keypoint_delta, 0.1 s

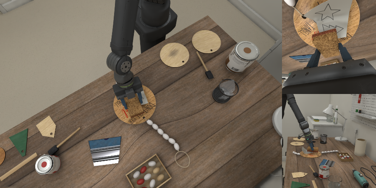R -70 746 251, 14 92 -37, 93 0 36, 61. Camera 811, -4 93 37, 100 5 0

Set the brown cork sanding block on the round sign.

R500480500509501503490501495
